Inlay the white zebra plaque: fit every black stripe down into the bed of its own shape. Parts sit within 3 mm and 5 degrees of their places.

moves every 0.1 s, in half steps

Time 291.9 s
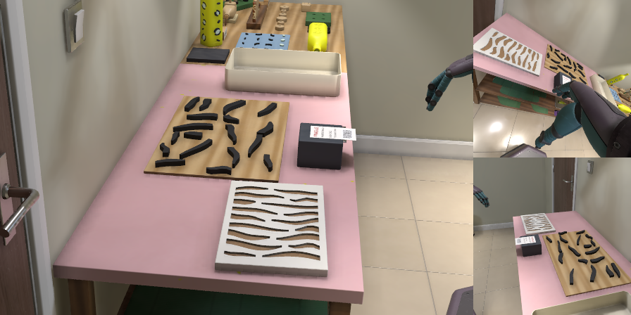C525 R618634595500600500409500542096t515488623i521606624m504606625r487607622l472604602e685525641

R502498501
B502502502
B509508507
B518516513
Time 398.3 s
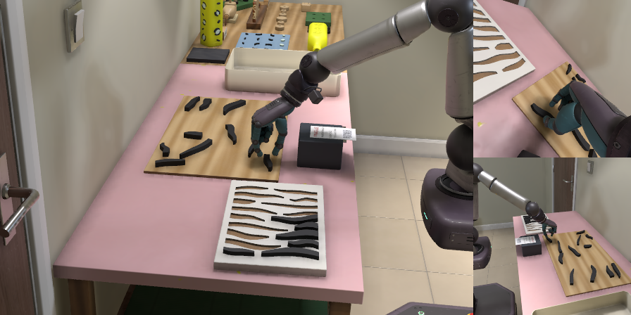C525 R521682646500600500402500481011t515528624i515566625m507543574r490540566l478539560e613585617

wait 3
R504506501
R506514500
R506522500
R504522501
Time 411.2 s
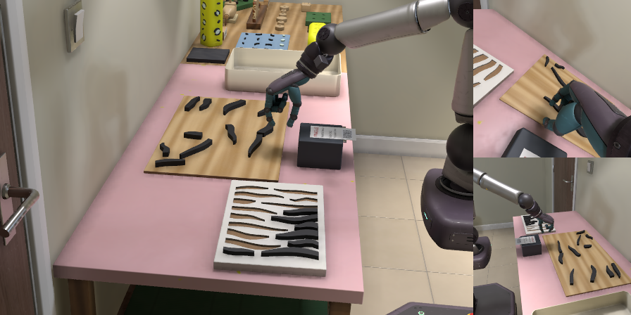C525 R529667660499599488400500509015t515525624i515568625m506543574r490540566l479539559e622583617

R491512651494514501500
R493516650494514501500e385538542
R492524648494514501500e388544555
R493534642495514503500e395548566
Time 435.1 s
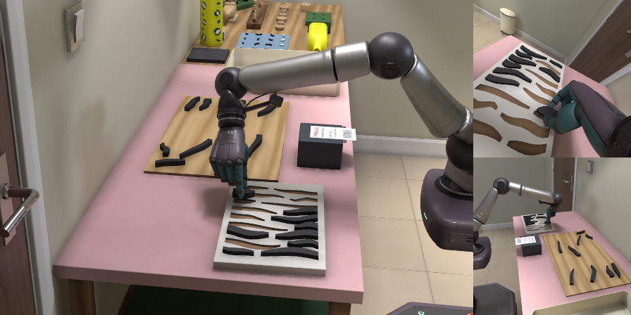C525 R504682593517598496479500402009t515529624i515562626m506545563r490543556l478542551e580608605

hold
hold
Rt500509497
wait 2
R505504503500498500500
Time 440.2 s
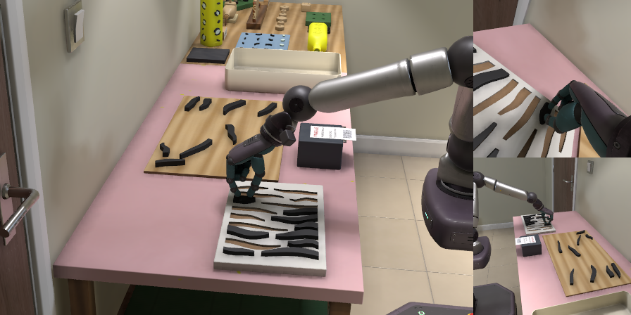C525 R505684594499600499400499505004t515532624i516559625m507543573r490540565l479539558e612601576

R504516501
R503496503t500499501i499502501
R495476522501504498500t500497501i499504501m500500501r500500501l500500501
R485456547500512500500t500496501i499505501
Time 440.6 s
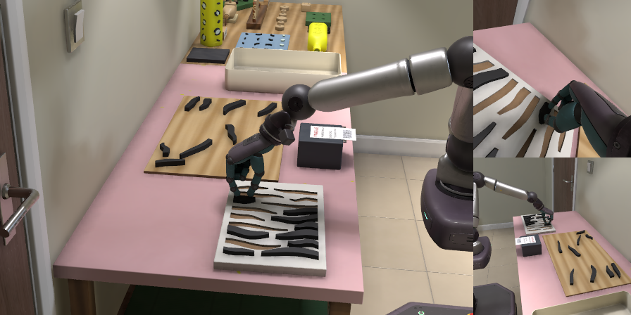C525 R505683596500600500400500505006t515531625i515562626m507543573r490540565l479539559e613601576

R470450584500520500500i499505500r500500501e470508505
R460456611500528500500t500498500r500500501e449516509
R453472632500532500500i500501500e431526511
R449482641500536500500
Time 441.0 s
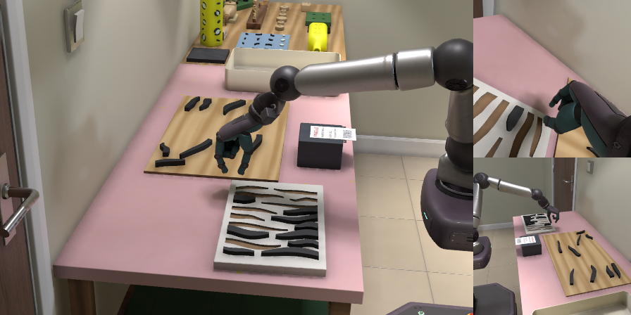C525 R498676612500600500402500520010t515529625i515565626m507543574r490540566l479539559e607603577

R448490645500536502500
R448496645500538502500
R448500645500538502500
R448504643500538500500e403554541
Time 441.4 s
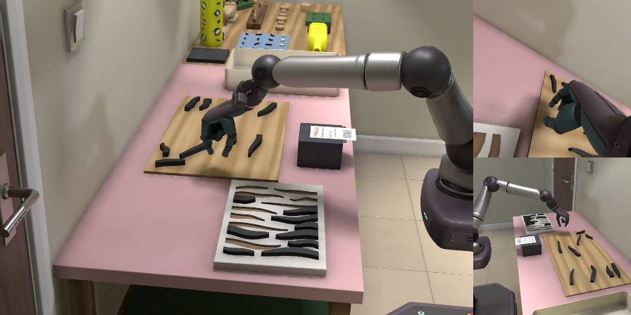C525 R489676634500600500408500539010t515528625i515565626m507543574r490540566l479539559e593608581

R448508643500538500500e403560547
R449514643500536500500e405564555
R453518632500534500500
R460524618500530500500
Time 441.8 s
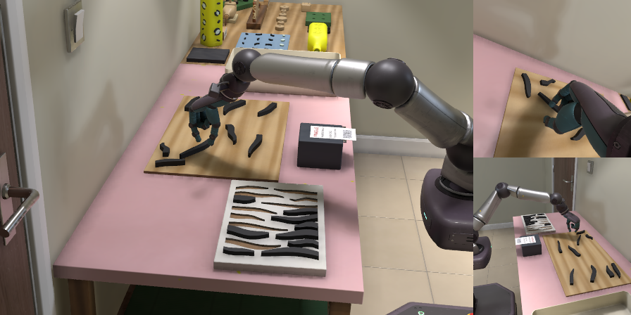C525 R481678655501600500417501556010t515528625i515565626m507543574r490540566l479539559e578617589

R469528588500522502500
R479528563500516502500
R488522536
hold
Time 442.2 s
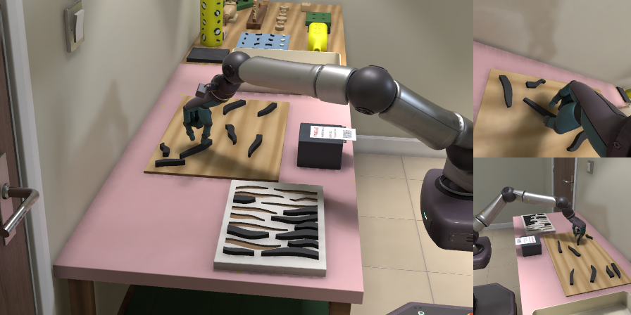C525 R477682664500600500422500563010t515528625i515565626m507543574r490540566l479539559e571623596

R500504508
hold
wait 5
R502508501
R504516501
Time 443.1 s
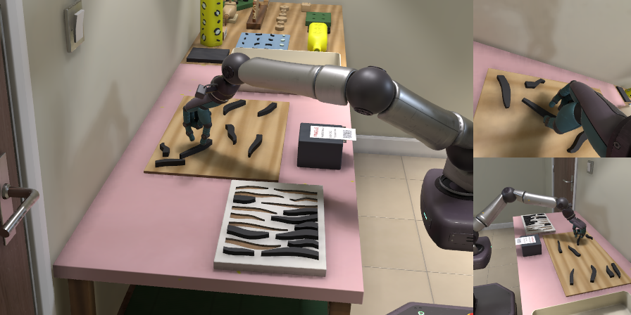C525 R477683665500600500422500563010t515528625i515565626m507543574r490540566l479539559e570624596

R504522501
R504522499
R502518501
R502514501t500506500i500494500
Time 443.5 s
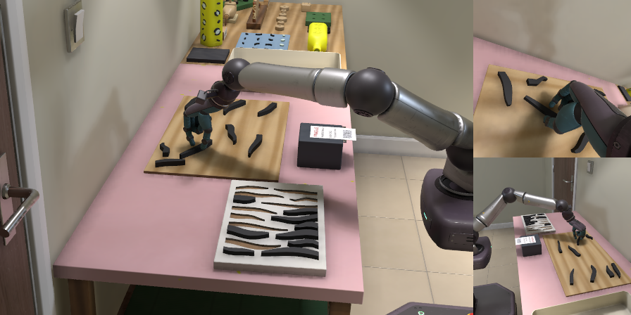C525 R477686665500600500422500563010t515529625i515565626m507543574r490540566l479539559e570625596

R502510501
Rt500506500i501493500
Rt500505500i501493500
Rt500503499i500496499
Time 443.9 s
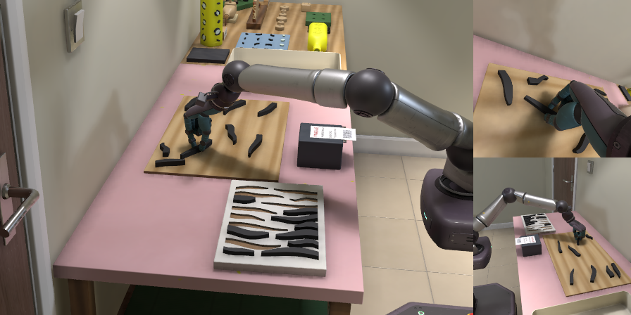C525 R477687665500600500422500563002t515534625i516559627m507543574r490540566l479539559e570625595

Rt501507497i501493497m500500499r500500498l500500499
Rt501510496i501491496m500500497r500500497l501500497
Rr500500497
Ri502491497m500500497r500500497l501501497
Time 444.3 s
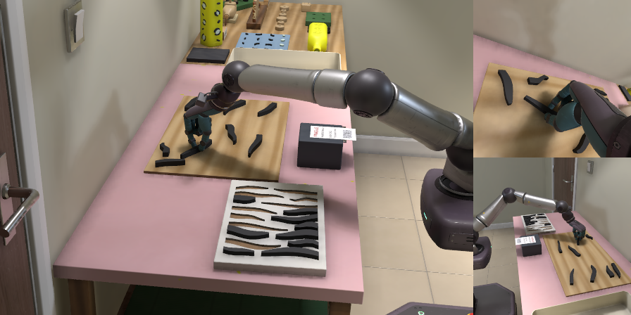C525 R477687665500600500422500563001t515535624i516558626m507543571r490540563l479539557e570625595

Rt501509498m500500497r500500497
Rm500500497r500500497l500500498
Rm500500497r500500497l500500498
hold
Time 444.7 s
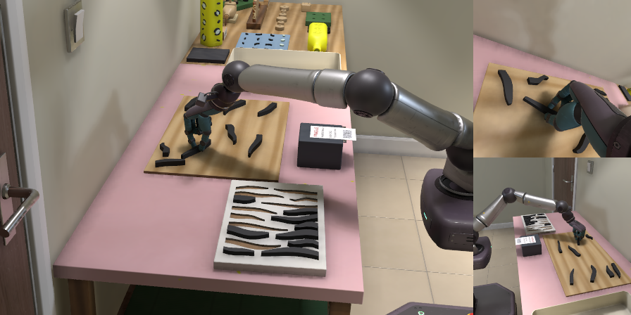C525 R477687665500600500422500563001t515535624i517558626m507544568r490540559l479540554e570625595

Rm500500497r500501497l500501498
hold
Rm500500497l500501498
hold
Rt502509497m500501498r500501499l500501499
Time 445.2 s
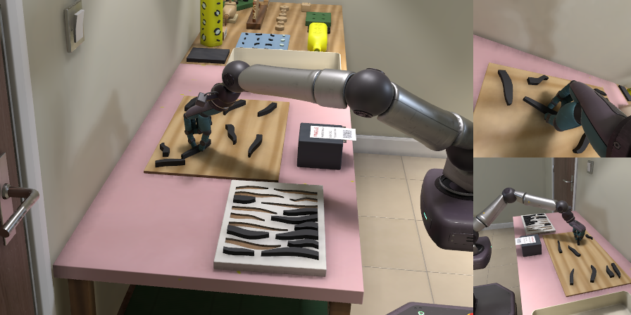C525 R477687665500600500422500563001t515535624i517558626m507544564r490541557l478541551e570625595

hold
R500488502
R502470501r499502499
R511454487500506500500e510494483
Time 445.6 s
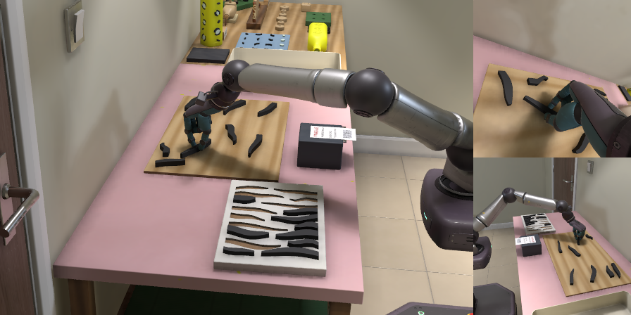C525 R477686665500600500422500563001t515535624i517558626m507545563r490542556l478542551e570625596

R529448462500516500500e525494452
R550452430500528500500e541502415
R570460402500538500500
R583470386500546500500
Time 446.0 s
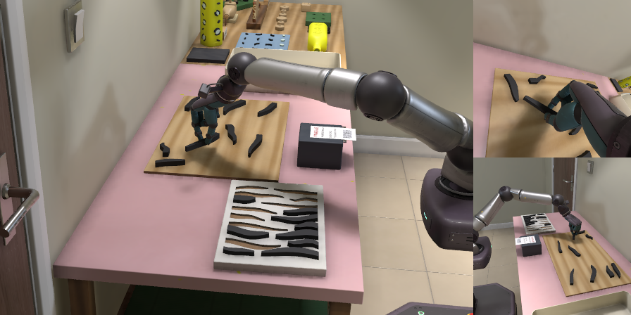C525 R483679656500600500430500571001t515535624i517558626m507545563r490543556l478542551e575624586

R588478377500550500500
R592484374500552500500e577542379
R593488371500552498500e577550388
R593492371500552498500
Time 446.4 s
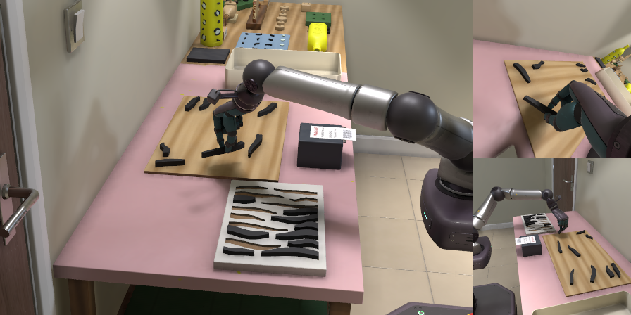C525 R497676637499600500451500587002t515535624i517558626m507545563r490543556l478542551e588629567

R593494369500552498500
R593498371500554498500
R595502369500554500500
R595504371500554500500e571552439
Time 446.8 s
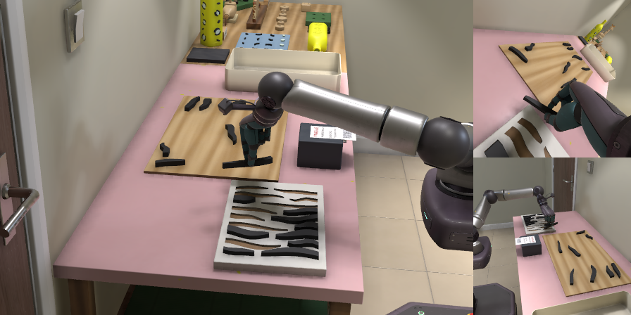C525 R511676617499600500477500597001t515535624i517558626m507545563r490543556l478542551e600636554

R593508371500552498500
R588512377500550498500
R581518387500546498500
R569522406500538498500
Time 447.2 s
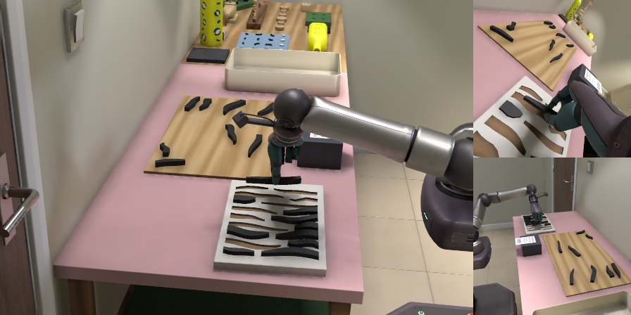C525 R525677598499600500503500600001t515535624i517558626m507545563r490543556l478542551e611643546

R553526431500528498500
R534524456500518498500
R519516477
hold
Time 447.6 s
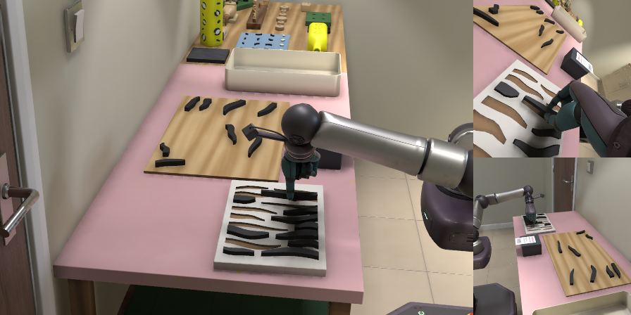C525 R531681589499600500516500599001t515535624i517558626m507545563r490543556l478542551e615646544

R505502497500502498500
hold
hold
hold
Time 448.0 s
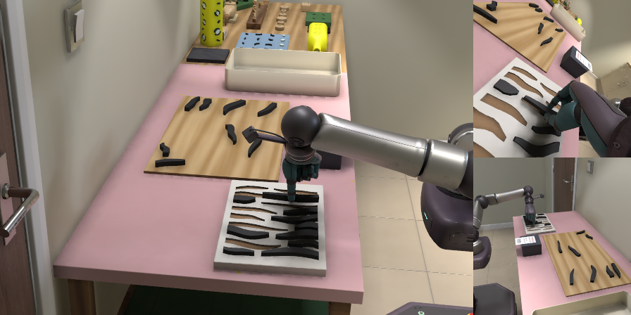C525 R532682589500600500517500599001t515535624i517558626m507545563r490543556l478542551e615646544

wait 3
R499504502500506500500
R499512502502510500500
R499516502501510498500t503509498e484520500
R500516500
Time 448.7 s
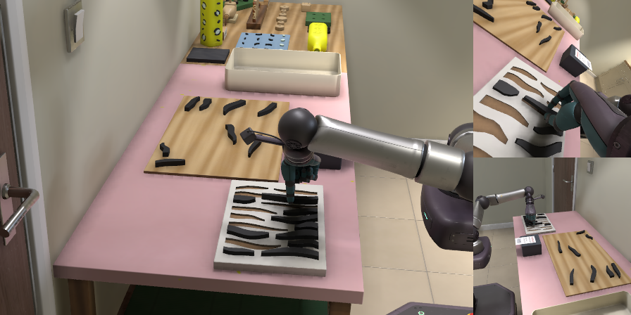C525 R531683589501600501520499598002t516535624i517558626m507545563r490543556l478542551e614647544

R500512502
R500512502
R502514501
R502516501
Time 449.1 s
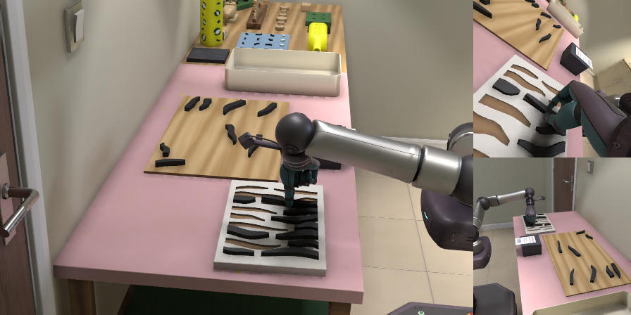C525 R531685589501600501522499598002t517535625i517558626m507545563r490543556l478542551e613649544

hold
Rt499509497
R502508501500500500500
hold
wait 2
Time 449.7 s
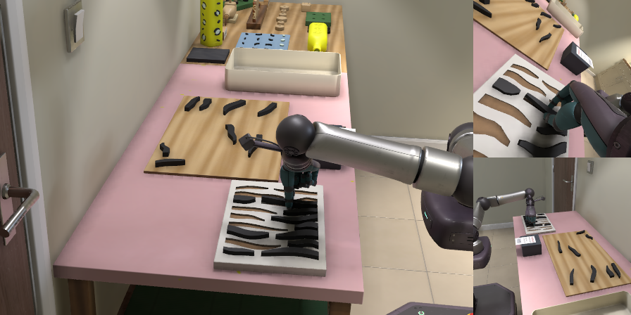C525 R531686589501600501522499598002t517534624i517558625m507545563r490543556l478542551e613650544

R504502499500490500500
R503498497500482500500
R505496497500482500500
R503498497
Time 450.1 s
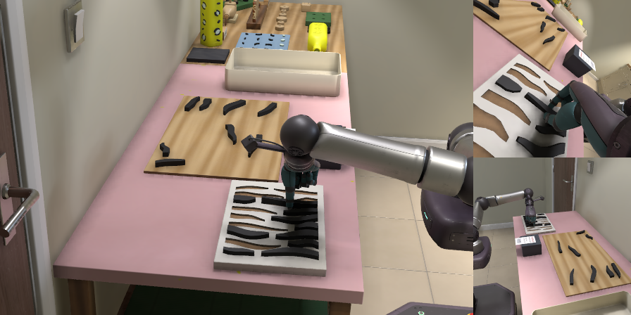C525 R531686588501600501515499599002t517534624i517558625m507545563r490543556l478542551e615649543

R502502500500496500500
R500506502
R501508504500502500500
hold
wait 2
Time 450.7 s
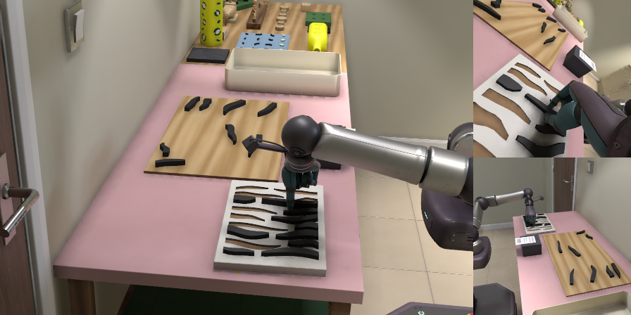C525 R531686588500600501514499599002t517534624i517558625m507545563r490543556l478542551e616649543

R501502504500502498500
R501498504
R501496504
R503498503500502500500
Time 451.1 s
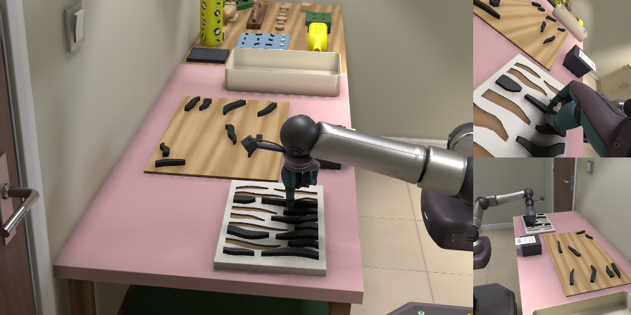C525 R531686589501600501515499599002t517534624i517558625m507545563r490543556l478542551e615649543

R502502501
R502506501
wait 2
R502502501t499507498i500493498
R502498501t500502499i500498499
Rt500499500i500501500
R502496501t500497500i500503500
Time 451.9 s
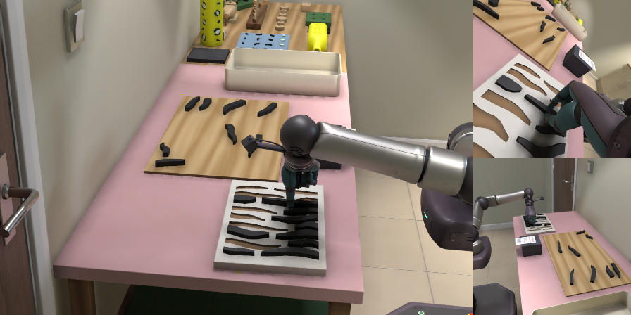C525 R531686589501600501516499599003t516533624i516559625m507545563r490543556l478542551e615649543

R502490501t500496500i500504500
R502482501
R502474501i500503500m500500502r500498502l500499502
R500472502500498500500t499495500i499506500m500500504r500499504
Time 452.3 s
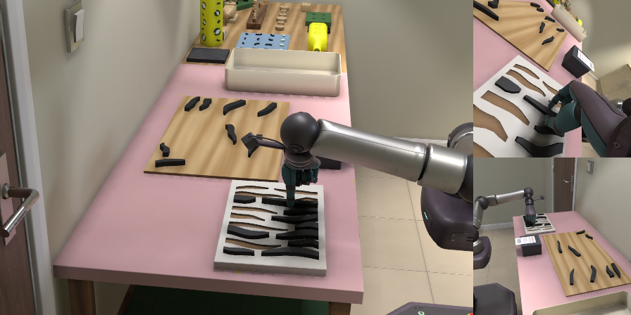C525 R532684589501600501516499599009t516530624i516563625m507545563r490543556l478542551e615648543

R500478502498486500500t499493500i499508500m500499504r500498507l501498505e510492499
R499486504497468503500i499507500m499499507l501499503e528490495
R501494504497440503500r500500504e559482489
R501496504499414502500t500498500m500500506r500500502l501499503
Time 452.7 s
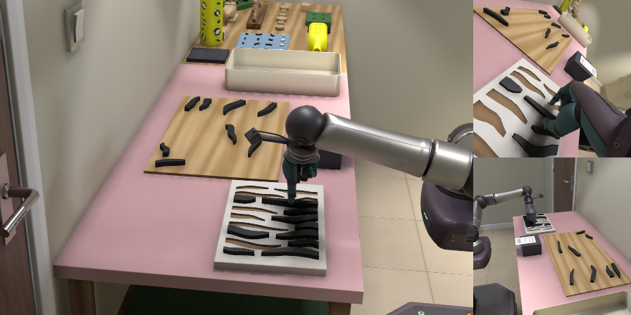C525 R531681589500600500502500600019t515523624i515571625m506543571r490541563l478540556e618646543

R503498503500394500500t500499500m500500502r500500502
R503498503500386502500m500500502r500500502e601432507
R503498503500382502500r500500502l500500502
R502500501500380502500
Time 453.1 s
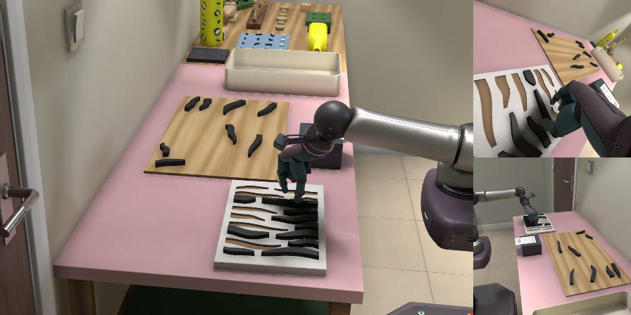C525 R531681589501600499448501585020t515522624i515572625m506543574r490541566l479539559e633636544

R502500501500380502500
R502500501501384504500e545338604
R504500501501398504500
R502502501501420504500
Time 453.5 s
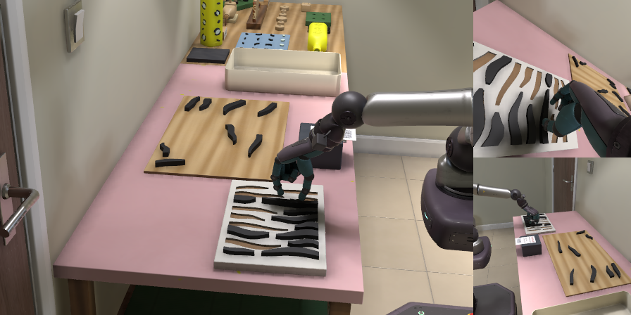C525 R531681589501600499408501539020t515522624i515572625m506543574r490541566l479539560e641612557

R502508501500448502500
R502514501502472501500
R502520501
R502524501
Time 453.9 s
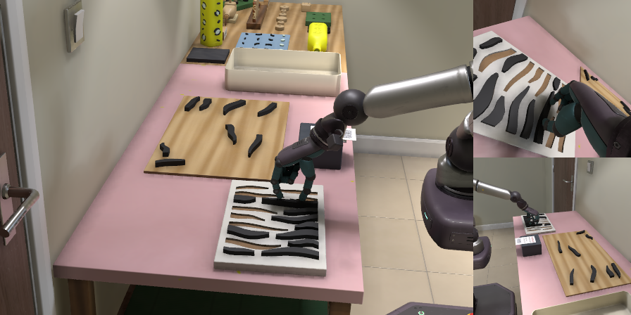C525 R531682589500600500402500517019t515522624i515571625m506543574r490541566l479539560e640602568

R504532501
R504540499
R504540499
Rr500499499
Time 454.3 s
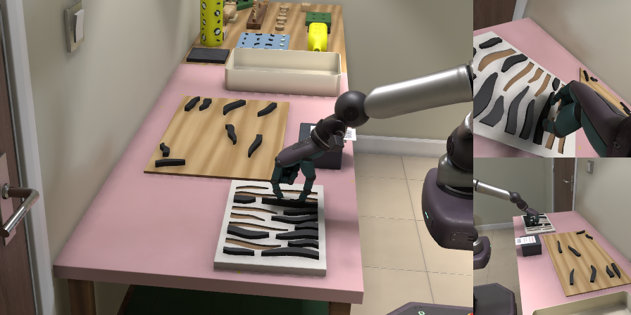C525 R531683590498600500401498517020t515521624i515570625m506543574r490541566l479539560e639601568

Rm500500499l500500499
hold
Rr500500499
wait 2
R505522497
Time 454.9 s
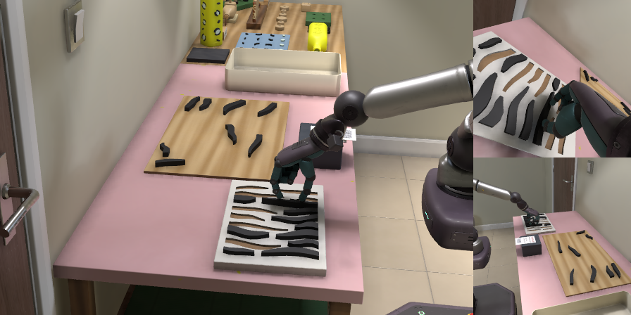C525 R531683590499600500401499517021t515520624i515569624m506543573r490540565l478539559e639601568

R505506497t500501501i500503501
R505488497t500499501i500504501m500500501r500500501l500500501e513504495
R506474499i500504501e516502496
R504470499t500498500i501504501e512502497
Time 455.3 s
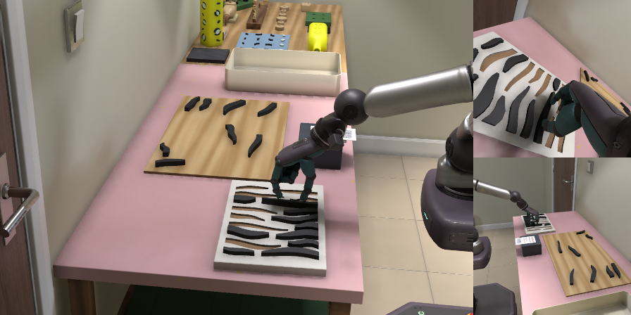C525 R531681589500600500401500517023t515520625i515573625m506543574r490540566l478539559e640602568

Re506500500
Ri500501500
hold
R500498502
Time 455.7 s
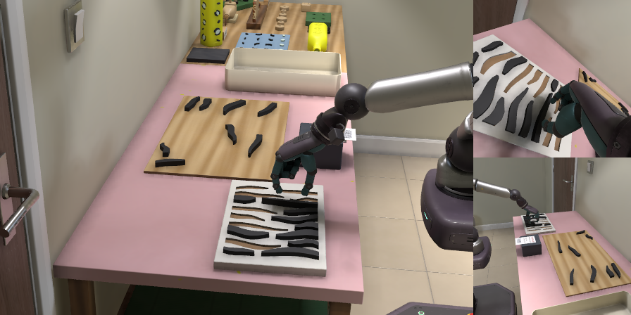C525 R531679589500600500401500517024t515520624i515575626m506543574r490540566l478539560e641602568

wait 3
R500500502
hold
hold
R500500502
hold
hold
R500500502498486500500
R502500501498472500500
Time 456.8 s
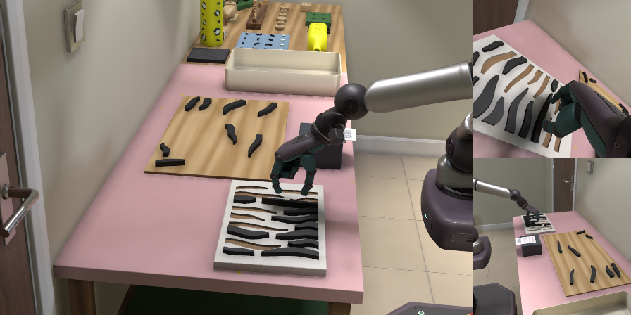C525 R531679589500600500401500514024t515520624i515575626m506543574r490540566l478539560e641601569

R502500501498460500500
R504500499500452500500e481436598
R504502499500448500500
R504502499500446500500i500499500
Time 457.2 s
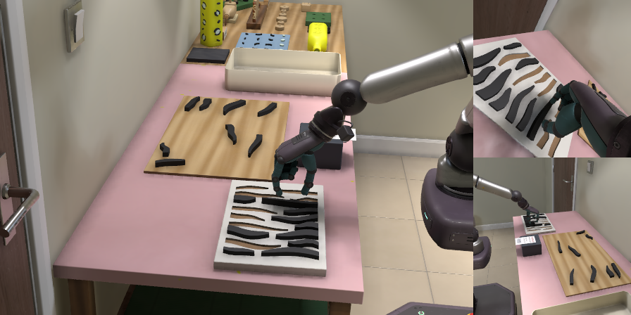C525 R532680589501600500401501489024t515520624i515575626m506543574r490540566l478539560e638591583

R502500501500446500500
R502498501499446502500t500501500i500498500
R502496500499446502500t501506499i501494499r500500499l501500499e470476578
R504496499499444502500t500505500i500495500r500500501l501500500
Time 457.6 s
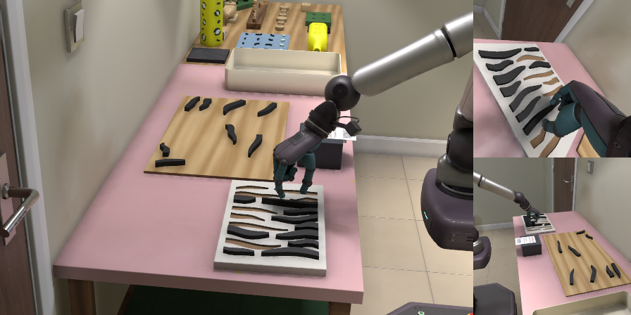C525 R532680589500600500408500461019t515523624i516571625m506543574r490540565l479539559e633585599

R504496499500444502500i500496500r500501500
R504498499500444500500t500502500i500497500r500500501
R504500501498446500500t500501500i500498500
R502500501498446500500t500505499i500494499m500500499r500500499l500500499
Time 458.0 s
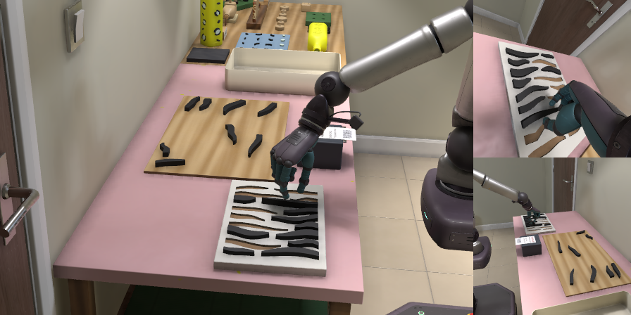C525 R532680589500600500423500436015t515525624i516568625m506543574r490540566l479539559e628584603

R502500501498446500500t500504500i500496500m500500501r500500499l500500501e459510492
R502500500498446500500r500501500l500500501
R504500499500444500500i500499500m500501501r500500501l500500501
R504500501500444500500t500506499i500494499m500501498r500500498l500500498
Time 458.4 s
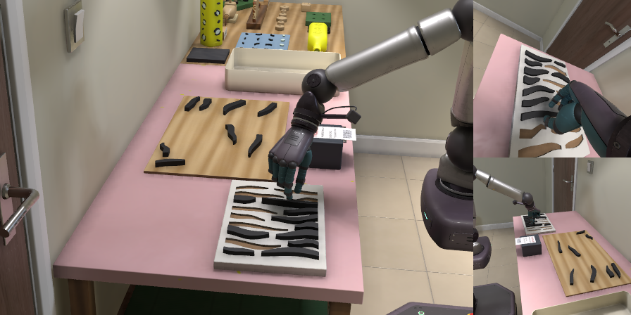C525 R532680588500600500445500417009t515529624i516564625m506543574r490540566l479539560e622586602

R504500501500446500500t500501500i500499500m500501500r500499500l500500499
R504500501498446500500t500505499i500495499m500500499r500500499l500500499
R504500501498450500500t500498501i500503501m500500501r500500501l500500501
R504500501498456500500
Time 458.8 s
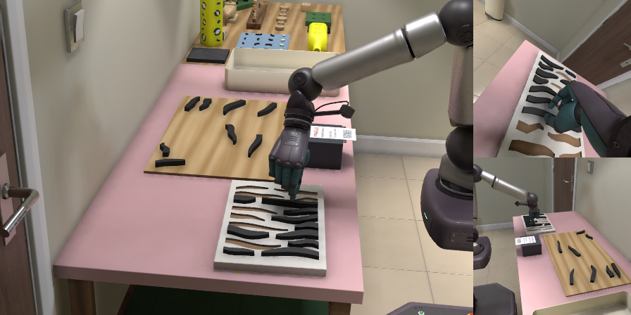C525 R533680588500600500470500404006t515532624i516562625m506544574r490540565l478539559e615588601

R502498501500470500500
R502498501500482500500e483508490
hold
hold
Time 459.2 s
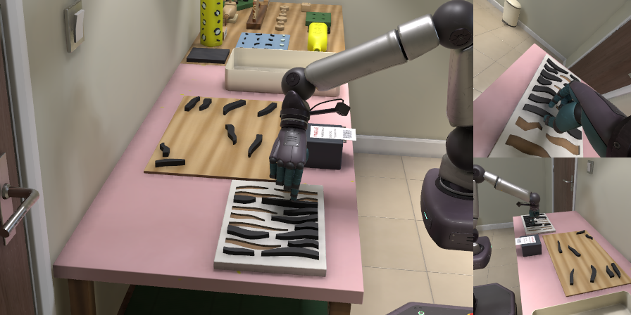C525 R533680588500600500481500402008t515530625i516563626m506544574r490540566l478539560e611589600

hold
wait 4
R503508503
R503518505500498500500
R504524507
